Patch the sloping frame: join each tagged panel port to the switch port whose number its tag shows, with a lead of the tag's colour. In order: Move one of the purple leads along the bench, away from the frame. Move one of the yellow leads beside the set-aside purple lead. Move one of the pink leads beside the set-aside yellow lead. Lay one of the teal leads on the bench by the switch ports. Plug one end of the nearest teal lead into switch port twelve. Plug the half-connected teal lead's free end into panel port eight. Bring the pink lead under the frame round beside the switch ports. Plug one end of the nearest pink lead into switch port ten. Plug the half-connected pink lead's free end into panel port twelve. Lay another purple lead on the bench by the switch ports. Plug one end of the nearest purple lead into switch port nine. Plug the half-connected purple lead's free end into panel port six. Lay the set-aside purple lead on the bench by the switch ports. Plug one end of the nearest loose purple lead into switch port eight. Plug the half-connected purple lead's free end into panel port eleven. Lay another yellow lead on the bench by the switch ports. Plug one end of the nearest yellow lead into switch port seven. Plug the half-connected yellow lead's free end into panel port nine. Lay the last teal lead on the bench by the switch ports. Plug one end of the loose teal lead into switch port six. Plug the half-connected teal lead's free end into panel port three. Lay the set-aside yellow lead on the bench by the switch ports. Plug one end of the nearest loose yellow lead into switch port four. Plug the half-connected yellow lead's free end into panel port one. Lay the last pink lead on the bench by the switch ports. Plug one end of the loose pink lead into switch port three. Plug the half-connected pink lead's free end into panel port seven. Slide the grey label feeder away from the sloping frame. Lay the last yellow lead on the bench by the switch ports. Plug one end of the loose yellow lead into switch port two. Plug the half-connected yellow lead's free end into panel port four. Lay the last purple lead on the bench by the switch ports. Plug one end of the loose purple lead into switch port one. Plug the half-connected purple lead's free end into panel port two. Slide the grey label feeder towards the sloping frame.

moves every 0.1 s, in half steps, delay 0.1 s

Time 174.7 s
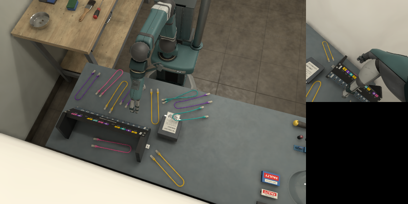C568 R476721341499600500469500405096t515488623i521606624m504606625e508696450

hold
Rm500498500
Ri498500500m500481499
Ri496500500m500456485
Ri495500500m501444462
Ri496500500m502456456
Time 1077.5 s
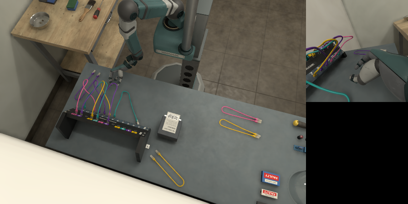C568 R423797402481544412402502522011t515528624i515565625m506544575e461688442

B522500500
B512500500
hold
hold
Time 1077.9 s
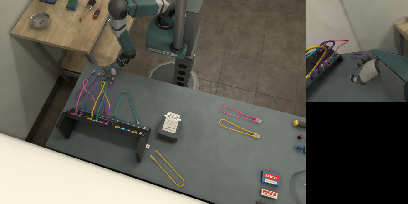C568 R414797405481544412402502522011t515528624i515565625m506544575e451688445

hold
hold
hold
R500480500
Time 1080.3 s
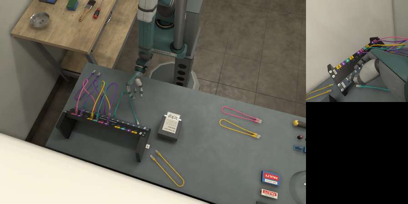C568 R467767362528545415405502470011t515528624i515565625m506544575e491663444

R486636456
R486622460500500500500
R487604468
R491578480
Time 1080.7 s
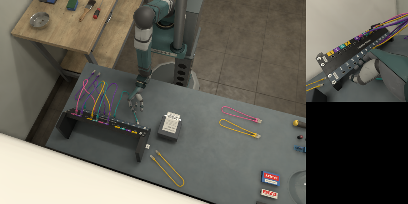C568 R465793352529544415405502469011t515528624i515565625m506544575e483686423

R494552487
R495526494501500502500
R497510499
hold
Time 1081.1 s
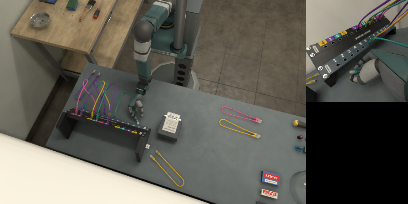C568 R464805348529544415405502469011t515528624i515565625m506544575e481697417

hold
hold
R494506492492502497500
R488512484485504496500
R486518484485504496500
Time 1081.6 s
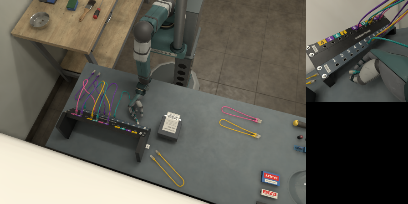C568 R463806348529543414405502469011t515528624i515565625m506544575e481699417

R489520492490504498500
R495518498495502498500
R497516499
hold
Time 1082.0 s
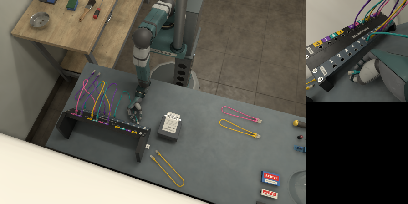C568 R461809345528535411404501471011t515528624i515565625m506544575e479706414

R500504500
hold
hold
hold
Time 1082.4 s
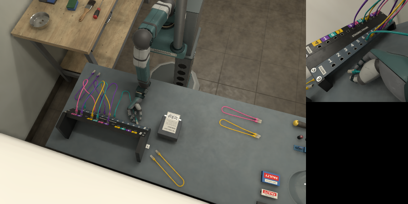C568 R461810345527535411404501471011t515528624i515565625m507543574e479707414

R501506502
Rm499501500
R501506502
hold
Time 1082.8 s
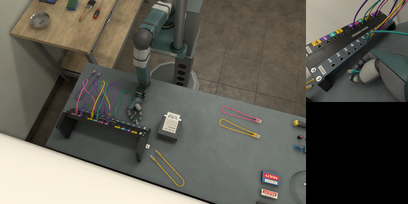C568 R461810345527535410404501471011t515528624i515565625m507543574e479707414

hold
Rt500503500i500497500m500500501
Rt500505500i500495500
hold
Rt500504500i501495500
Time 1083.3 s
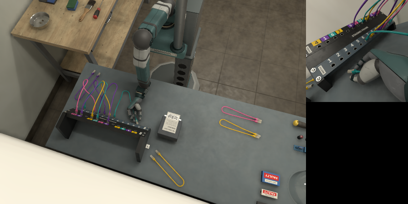C568 R461810345527535411404501471010t515529624i515564625m506543573e479707414

Rt500504500i501495500
Rt500504500i500499500
Rt499502500i499501500
Rt500505499i501493498
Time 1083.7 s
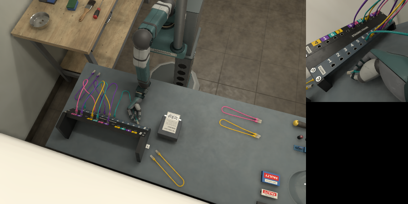C568 R461810345527535411404501471002t516534624i516560626m506543574e479707414

Rt500511497i502486496m500500497
Rt501516494i503481493
Rm500500497
R503506501i503483494m500500497
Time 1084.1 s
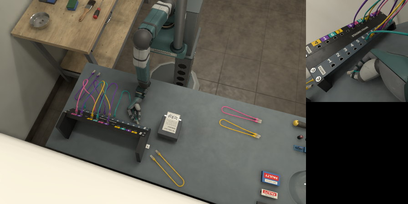C568 R461810345527535411404501471000t516535625i516558626m506543572e479707414

Rm500500497
hold
hold
Rm500500497
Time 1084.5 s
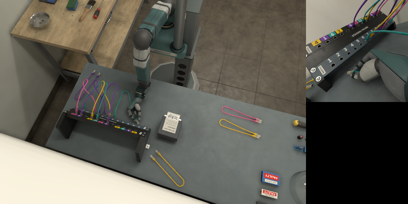C568 R461810345527535410404501471000t516536624i516557626m506544571e479707414

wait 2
R499500507
R498494514m500500497
R495488522500502500500
R494480525500502500500t501514496i502486495m500500497
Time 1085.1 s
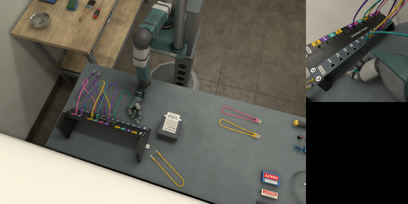C568 R461810346527535411404501472001t515535624i516557626m506544568e479707414

R500468524505500502500t500509498i501491497m500500497
R507454519510498502500t500507498i501492497
R506436513514498502500m500500497e518418542
R499424507515498504500m500500499
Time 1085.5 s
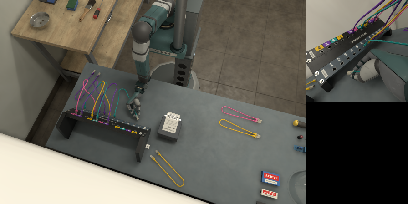C568 R461802351526540412404502472002t515534625i516557626m506545565e479699418

R480420505510502502500t501509497i501491497
R462420500503506501500t501509498i501492498
R456430496500506500500
R461438496500506500500
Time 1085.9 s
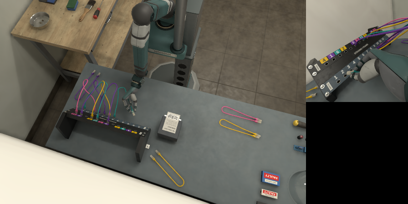C568 R456786352524545414403502474002t515534625i516557626m506545564e481682428

R469452499500506500500
R478468499
R487484500
hold
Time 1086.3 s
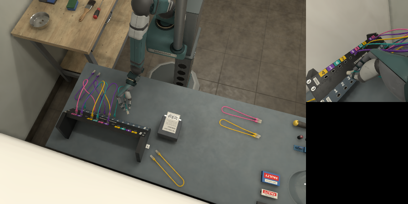C568 R450778351521545413403502477002t515534625i516558626m506545564e482675435

hold
hold
hold
B495500500
B484500500
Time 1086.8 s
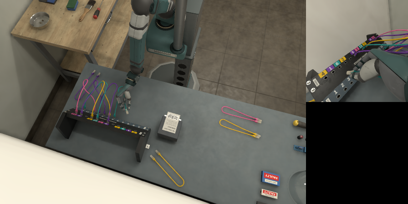C568 R450777352521545413403502478002t515534625i516558626m506545564e482675435

B469500500
B457500500
B447500500
B440500500
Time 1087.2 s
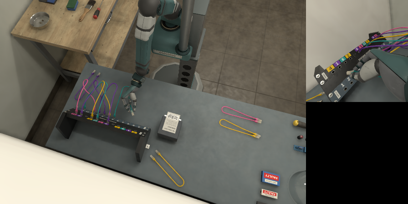C568 R460777348521545413403502477002t515534625i516558626m506545564e492675432

B435500500
B435500500
B438500500
R498500501500500500500 B443500500
